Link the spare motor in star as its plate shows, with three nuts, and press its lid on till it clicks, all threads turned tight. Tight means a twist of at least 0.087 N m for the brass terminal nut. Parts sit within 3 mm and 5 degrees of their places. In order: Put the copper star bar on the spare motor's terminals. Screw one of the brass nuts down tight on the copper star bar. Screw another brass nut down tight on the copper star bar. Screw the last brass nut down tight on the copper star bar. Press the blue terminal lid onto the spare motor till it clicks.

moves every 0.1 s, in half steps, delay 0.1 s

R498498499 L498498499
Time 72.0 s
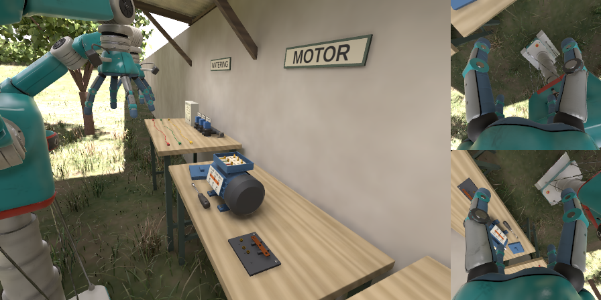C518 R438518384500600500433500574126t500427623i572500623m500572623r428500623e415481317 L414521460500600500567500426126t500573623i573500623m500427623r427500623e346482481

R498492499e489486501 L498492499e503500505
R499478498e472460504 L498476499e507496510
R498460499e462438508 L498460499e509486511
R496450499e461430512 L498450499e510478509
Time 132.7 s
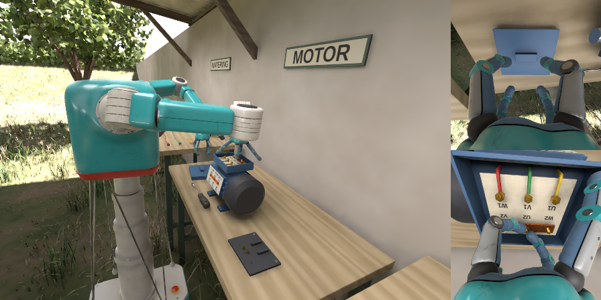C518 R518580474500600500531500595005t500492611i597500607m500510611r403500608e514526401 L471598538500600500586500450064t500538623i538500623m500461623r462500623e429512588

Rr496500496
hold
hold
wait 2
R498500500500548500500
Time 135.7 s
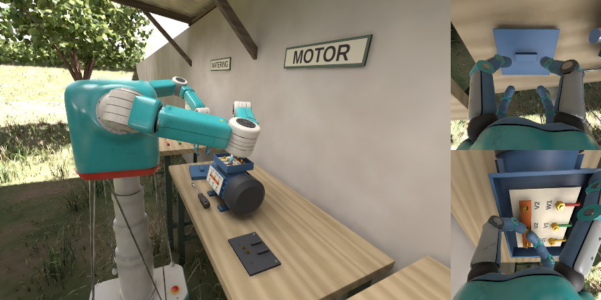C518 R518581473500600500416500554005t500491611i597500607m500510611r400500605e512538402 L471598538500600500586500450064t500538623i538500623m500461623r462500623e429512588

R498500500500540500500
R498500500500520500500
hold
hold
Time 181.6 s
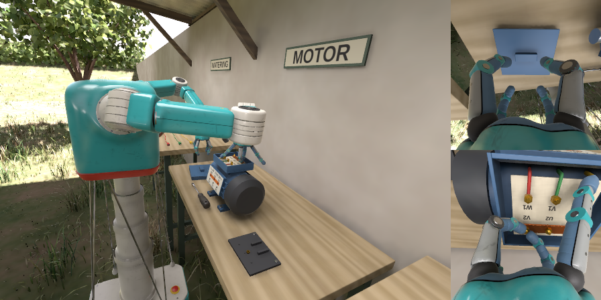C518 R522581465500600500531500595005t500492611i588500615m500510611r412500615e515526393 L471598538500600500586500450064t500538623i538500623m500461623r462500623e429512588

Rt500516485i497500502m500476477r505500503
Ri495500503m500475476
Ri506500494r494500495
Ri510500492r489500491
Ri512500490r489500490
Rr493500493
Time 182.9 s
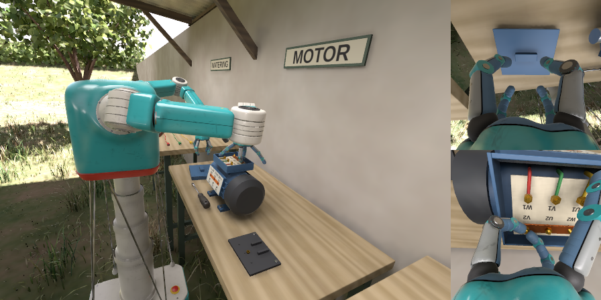C518 R522581465500600500531500595005t500492611i598500607m500510611r405500609e515526393 L471598538500600500586500450064t500538623i538500623m500461623r462500623e429512588

R498498500500596500500
R498498500500614500500e498516498
R498498500500616500500
R498498500500616500500
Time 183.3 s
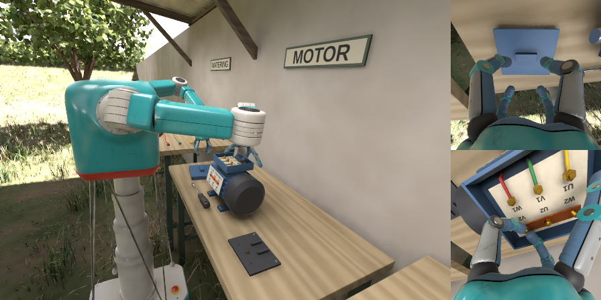C518 R522581465500600500584500554005t500492611i598500607m500510611r405500609e514528393 L471598538500600500586500450064t500538623i538500623m500461623r462500623e429512588

R498498500500616500500
R498498500500616500500
R498498500500614500500
R498498500500616500500
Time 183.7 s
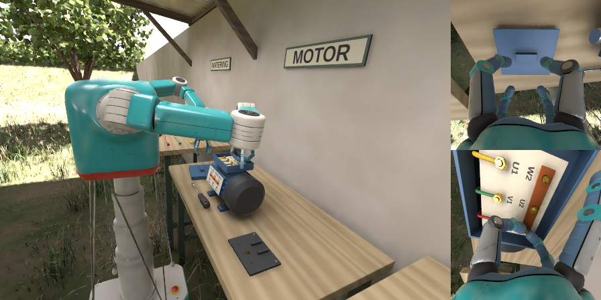C518 R522581465500600500592500461005t500492611i598500607m500510611r405500609e514530394 L471598538500600500586500450064t500538623i538500623m500461623r462500623e429512588

R498498498500616500500
R498498498500616502500
R498498498500616502500
R498498498500616500500
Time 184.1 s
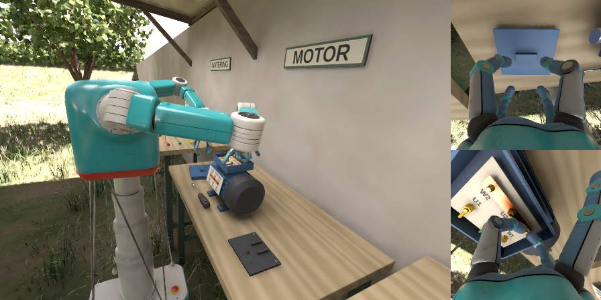C518 R522581465499600500539500408005t500492611i598500607m500510611r405500609e514531394 L471598538500600500586500450064t500538623i538500623m500461623r462500623e429512588

R498498498500616500500
R498498498500616500500
R498498498498614500500
R498498498498616500500
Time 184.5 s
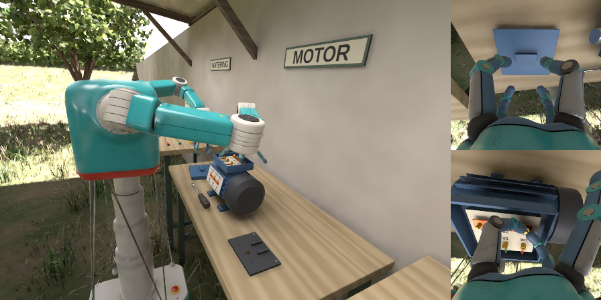C518 R522581465500600500445500416004t500491611i598500607m500510611r405500609e514533394 L471598538500600500586500450064t500538623i538500623m500461623r462500623e429512588

R498498498500616500500
R498498498502616500500
R498498500500616500500e496520501
R498498500500616502500
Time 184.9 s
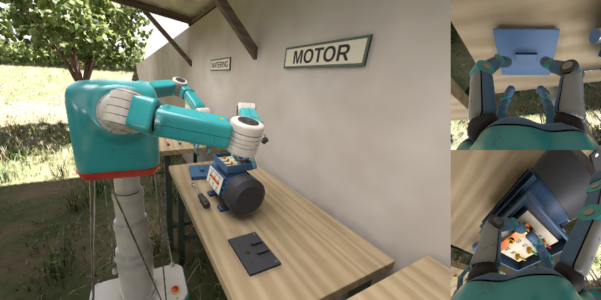C518 R522581465500600500403500478004t500492611i598500607m500510611r405500609e513536394 L471598538500600500586500450064t500538623i538500623m500461623r462500623e429512588

R498498500500614502500
R498498500500602500500
R498498500500586500500
R498498500500562500500
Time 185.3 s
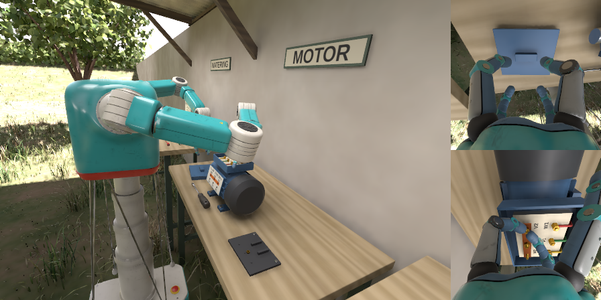C518 R522581465500600500416500554004t500492611i598500607m500510612r405500609e513539394 L471598538500600500586500450064t500538623i538500623m500461623r462500623e429512588

R498498500500540500500
R498498500500520500500
hold
hold
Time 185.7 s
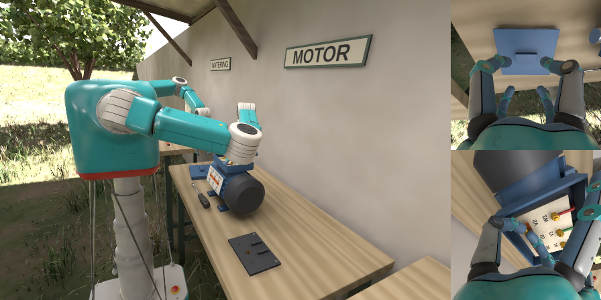C518 R522581465500600500433500574004t500492611i598500607m500510612r405500609e513539394 L471598538500600500586500450064t500538623i538500623m500461623r462500623e429512588

R498496500500500500500t500513489m500480483r497500498
R498496500500498500500t500505497m500492495r499500499
R498494500500484500500t500499500m500501500r501500500
R498490500500464500500t500498500m500502500
R498492500500430498500t500496500m500504500
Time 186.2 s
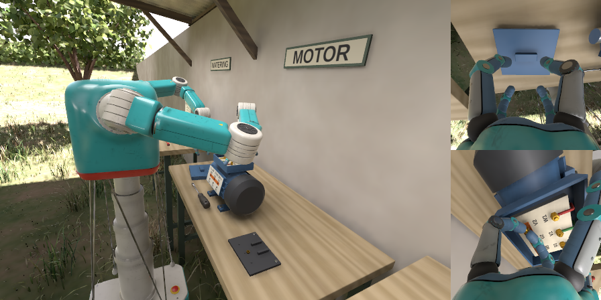C518 R522581465499600500427499568005t500491612i598500607m500510612r406500609e513538394 L471598538500600500586500450064t500538623i538500623m500461623r462500623e429512588

R498494500500402498500t500495500m500505500r498500499
R498496500500390500500i499500501m500503500
R498496498500388500500
R498496498500388500500r499500499
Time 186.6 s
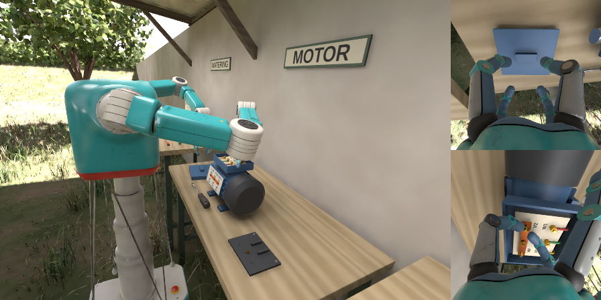C518 R522580465499600500400499492014t500486612i597500607m500514612r405500609e513535394 L471598538500600500586500450064t500538623i538500623m500461623r462500623e429512588

R498496500500388500500i499500501r499500500
R498498500502388498500
R500498500502388498500
R498498500500388500500
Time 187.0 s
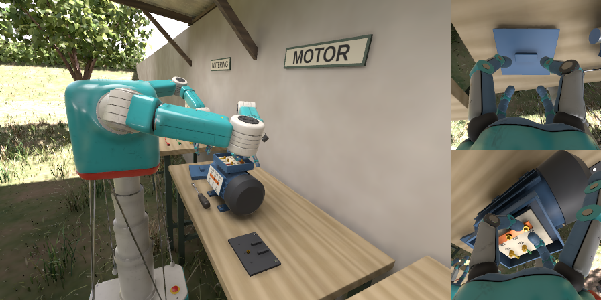C518 R522580465500600500432500427014t500486612i596500608m500514612r403500608e514533394 L471598538500600500586500450064t500538623i538500623m500461623r462500623e429512588

R498496500500388500500
R498496500500388500500
R498498498500388498500
R498498498500388498500
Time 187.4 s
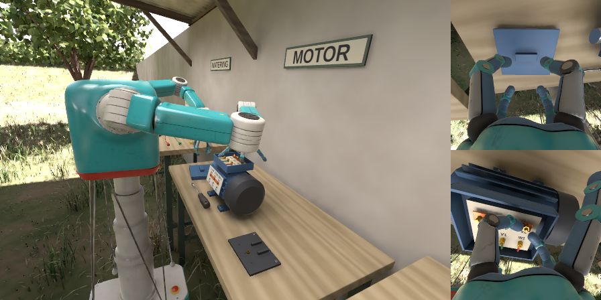C518 R522580465500600499510499400014t500486612i596500608m500514612r404500609e514530394 L471598538500600500586500450064t500538623i538500623m500461623r462500623e429512588

R498496500500388500500e500500500
R498496500500388500500
R498498500500386500500
R498498500500386500500
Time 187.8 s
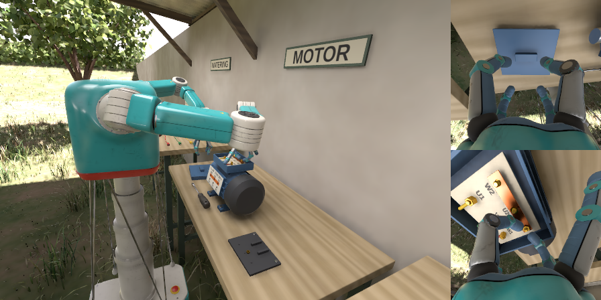C518 R522580465500600499587499451014t500486612i596500608m500514612r404500609e514529394 L471598538500600500586500450064t500538623i538500623m500461623r462500623e429512588

R498498500500388500500
R498496500502388500500
R498496500502388500500
R498498498500388498500
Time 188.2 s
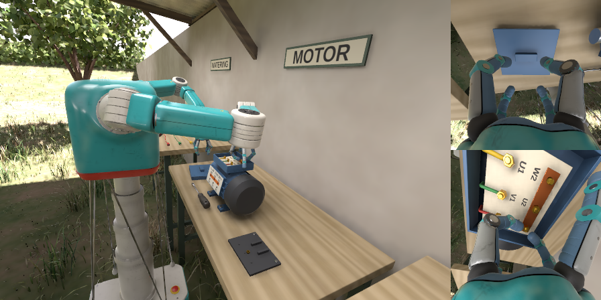C518 R522580465500600500598500522014t500486612i596500608m500514612r404500609e514528393 L471598538500600500586500450064t500538623i538500623m500461623r462500623e429512588

R498500498500388498500
R498502500500388500500
R498504500500396500500
R498502500500434500500
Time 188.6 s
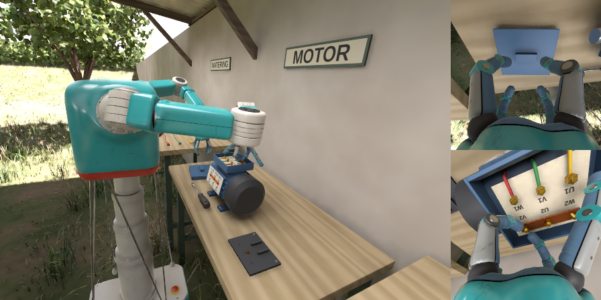C518 R522581465500600500549500587014t500486612i596500608m500514612r404500609e515527393 L471598538500600500586500450064t500538623i538500623m500461623r462500623e429512588

R500500500500476500500
hold
hold
Rt500505500m500495500
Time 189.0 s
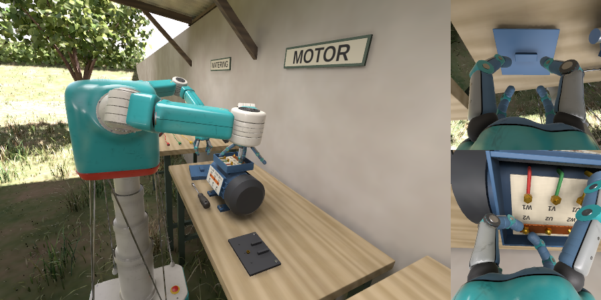C518 R522581466500600500531500595014t500486612i596500608m500514612r404500609e515527393 L471598538500600500586500450064t500538623i538500623m500461623r462500623e429512588

hold
Rt500505500m500494500
Rt500501499m500494499
Rt500504497i500500501m500494496
Rt500511491i498500502m500484486r502500502
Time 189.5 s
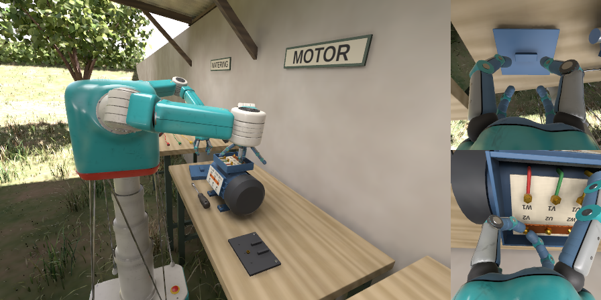C518 R522581466500600500531500595005t500490611i596500608m500509612r404500609e515527393 L471598538500600500586500450064t500538623i538500623m500461623r462500623e429512588

Rt500517485i495500504m500477476r505500504
Rt500518484i495500504m500476474r507500505
Ri495500504m500475473r506500505
Ri495500504r505500504
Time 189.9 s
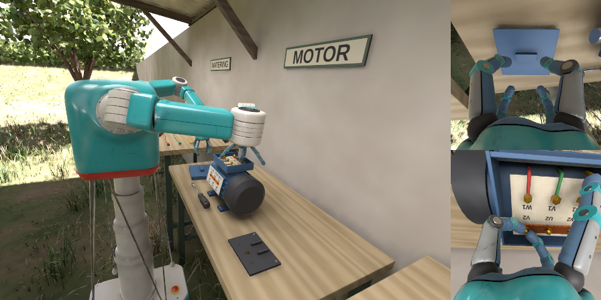C518 R522581465500600500531500595005t500491611i591500612m500509611r410500614e515527393 L471598538500600500586500450064t500538623i538500623m500461623r462500623e429512588

Ri495500504r506500504
Ri494500504
Ri494500504r504500503
Ri507500494r493500494
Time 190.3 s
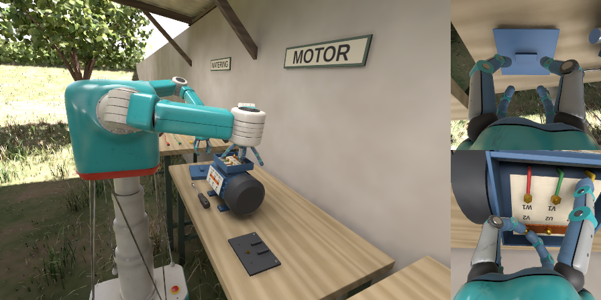C518 R522581465500600500531500595005t500491611i586500616m500509612r415500617e515527393 L471598538500600500586500450064t500538623i538500623m500461623r462500623e429512588

Ri512500490r489500491
Rr494500495
Rr494500495
Ri504500497r494500495
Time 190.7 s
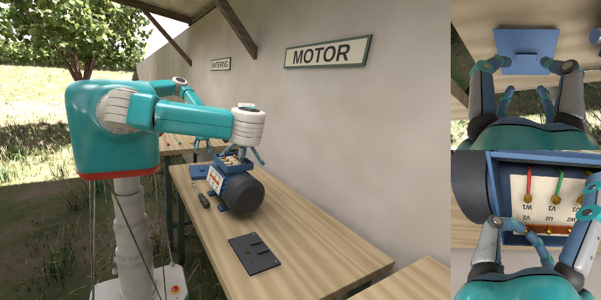C518 R522581465500600500531500595005t500491611i596500608m500509612r410500614e515527393 L471598538500600500586500450064t500538623i538500623m500461623r462500623e429512588

hold
Rr494500495
hold
hold
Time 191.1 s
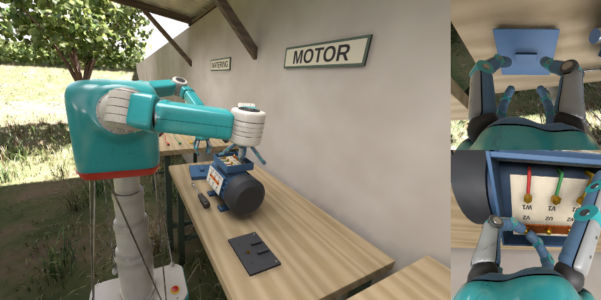C518 R522581465500600500531500595005t500491611i599500606m500509612r404500609e515527393 L471598538500600500586500450064t500538623i538500623m500461623r462500623e429512588

hold
R498496498500546500500
R498496498500594500500
R498496498500612500500
R498496500500612500500
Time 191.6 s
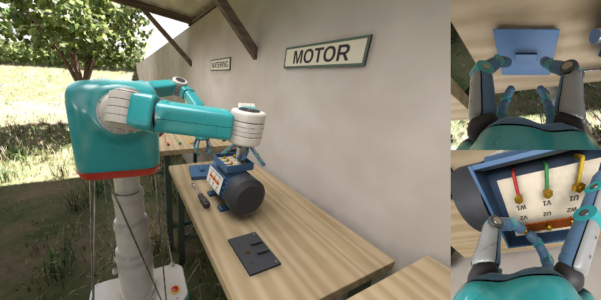C518 R522581465500600500569500572004t500491611i599500606m500509612r403500608e515528393 L471598538500600500586500450064t500538623i538500623m500461623r462500623e429512588

R498496500500612500500
R498496498500612500500
R498496498500612500500
R498496498500612502500e498516500
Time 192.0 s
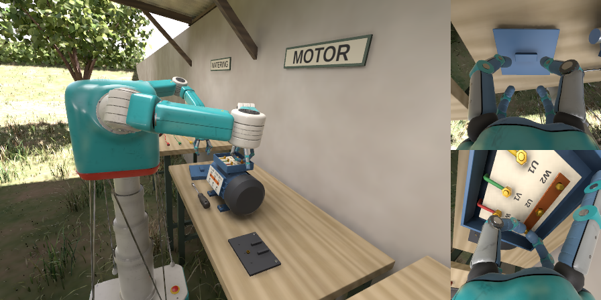C518 R522581465500600500600500496004t500491611i599500606m500509612r403500608e514529393 L471598538500600500586500450064t500538623i538500623m500461623r462500623e429512588

R498496498500612502500
R496496499500612500500
R496496499498612500500
R498496500500612500500
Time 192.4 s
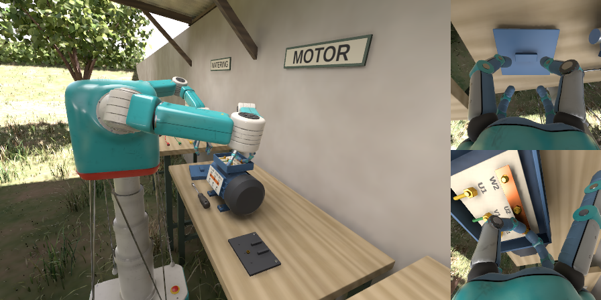C518 R522581465500600500563500423004t500491611i599500606m500509612r403500608e514531394 L471598538500600500586500450064t500538623i538500623m500461623r462500623e429512588

R498496500500612500500
R498496500500612500500
R498496500500612500500
R498496500500612500500
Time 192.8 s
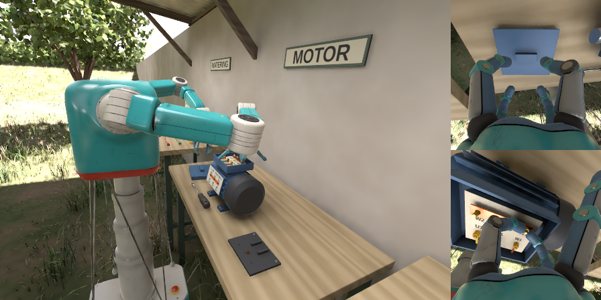C518 R522581465500600500474500404004t500491611i599500606m500509612r403500608e514533394 L471598538500600500586500450064t500538623i538500623m500461623r462500623e429512588

R498496500500612500500
R498496500500614500500
R498496500500614500500
R498496500500612500500
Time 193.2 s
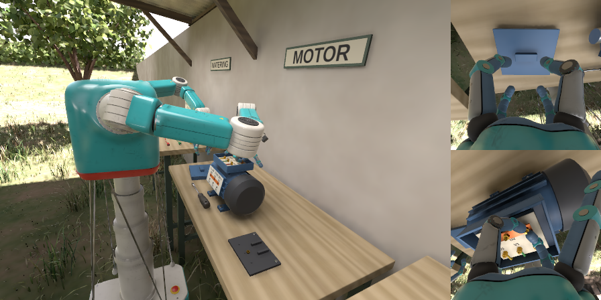C518 R522581465500600500415500447004t500491611i599500606m500509612r403500608e513535394 L471598538500600500586500450064t500538623i538500623m500461623r462500623e429512588

R498496500500612500500
R498496500500610502500
R498496500500596502500e496518501
R498496500500580500500
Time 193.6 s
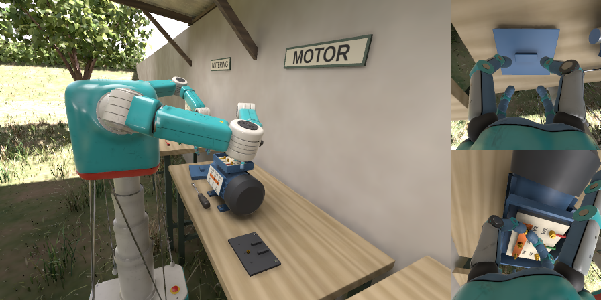C518 R522581465499600500406499533004t500491611i599500606m500509612r403500608e513538394 L471598538500600500586500450064t500538623i538500623m500461623r462500623e429512588

R498496500500566500500
R498496500500554500500e504484499
R498496500500542500500
R498496500500532500500
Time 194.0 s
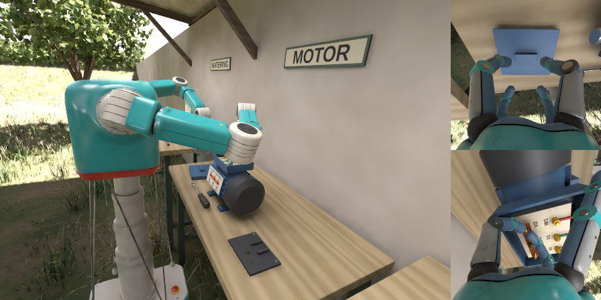C518 R522581465500600500425500567004t500491611i599500606m500509612r403500608e513537394 L471598538500600500586500450064t500538623i538500623m500461623r462500623e429512588

R498496498500522500500
R498496500500514500500
R498496500500508500500
hold
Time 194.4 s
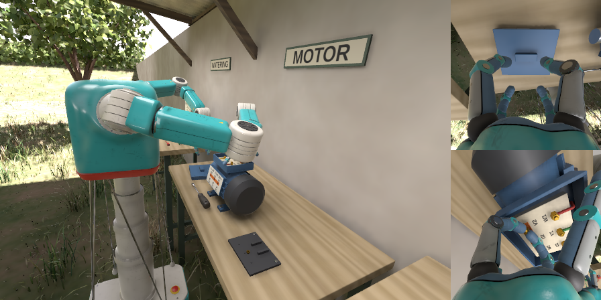C518 R522581465500600500436500577004t500491611i599500606m500509612r403500608e513537394 L471598538500600500586500450064t500538623i538500623m500461623r462500623e429512588

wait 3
R498494500
hold
hold
R498494500500508500500
R498494500500514500500
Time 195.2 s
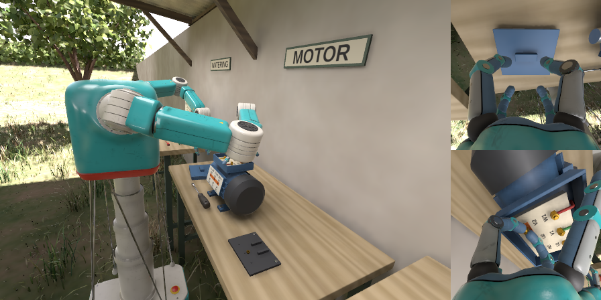C518 R522581465500600500437500578004t500491611i599500606m500509612r403500608e513538394 L471598538500600500586500450064t500538623i538500623m500461623r462500623e429512588

R498494500500514500500
R498494500500512500500
hold
hold
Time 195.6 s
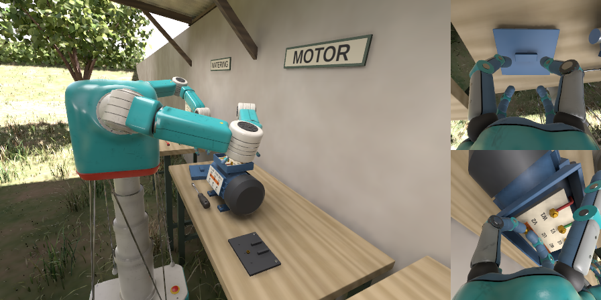C518 R522581465499600500444500583005t500491612i599500606m500509612r403500608e513538394 L471598538500600500586500450064t500538623i538500623m500461623r462500623e429512588

Rt500514488m500479480r498500498
R496492497t500505496m500492494r499500499
R498490498t500499500m500501500r501500500
R498486500t500498500m500502500r501500501
R498480500t500496500m500504500
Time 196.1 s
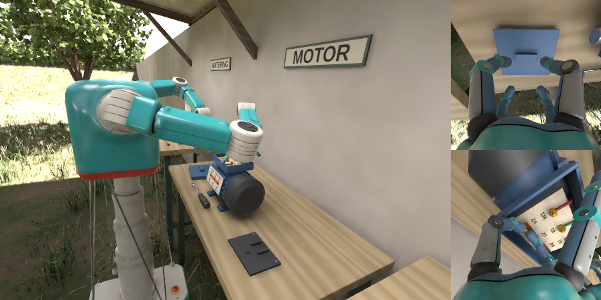C518 R522580465500600500444500583005t500490612i599500606m500509612r404500609e513537394 L471598538500600500586500450064t500538623i538500623m500461623r462500623e429512588

R499478496500498498500t500493500m500507500
R498476486500488498500i499500501
R498472469500472500500i498500502
R500474445500450500500e504462446
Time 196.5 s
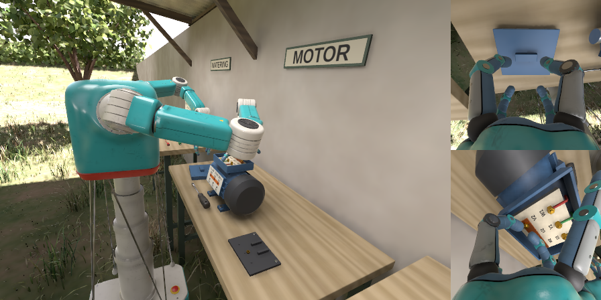C518 R522576463500600500439500579017t500484612i598500607m500515612r404500608e514534391 L471598538500600500586500450064t500538623i538500623m500461623r462500623e429512588

R501480425500432500500e499462423
R500486417500420500500e492474416
R500492415500414500500e486486417
R500494415500408500500m500500499
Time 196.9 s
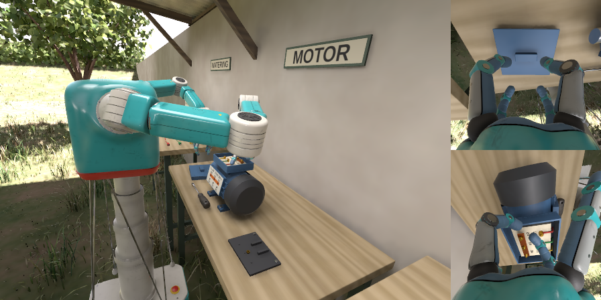C518 R522572447500600501407500538019t500483611i597500608m500516612r404500608e512528374 L471598538500600500586500450064t500538623i538500623m500461623r462500623e429512588

R500494415500404500500
R500494415498400500500
R500498415498398500500
R502502415500396500500
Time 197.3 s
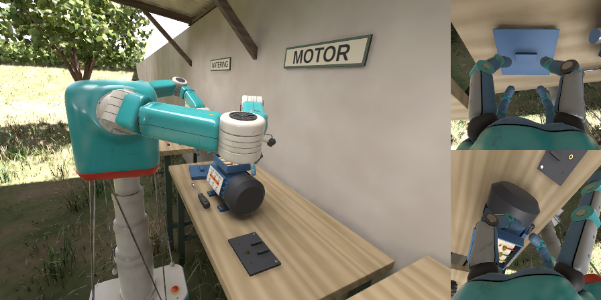C518 R523572429500600500406500466019t500483612i597500608m500516611r404500608e506525356 L471598538500600500586500450064t500538623i538500623m500461623r462500623e429512588

R502506417500394500500
R502514419500392500500
R501522421500390500500
R501532425500392500500
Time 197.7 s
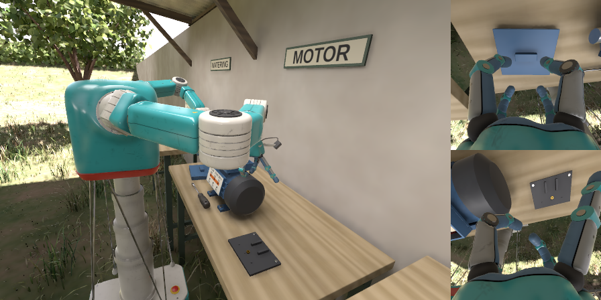C518 R523575411499600500459500409019t500483612i597500608m500516611r404500608e496522342 L471598538500600500586500450064t500538623i538500623m500461623r462500623e429512588

R500542429500392498500
R501554437502392498500
R500562445500394500500
R500568456500396500500
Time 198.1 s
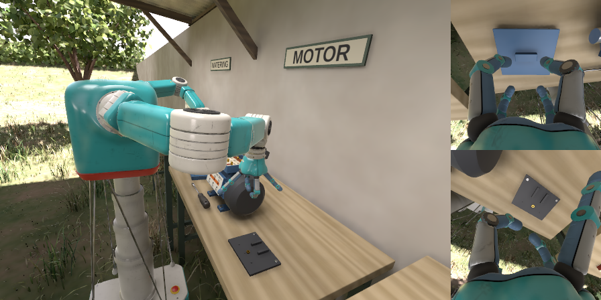C518 R524585396500600500538500407019t500483612i597500608m500516611r403500608e488522333 L471598538500600500586500450064t500538623i538500623m500461623r462500623e429512588

R501572464500400500500
R500576472500404498500
R499578480500406498500
R498580486500410500500
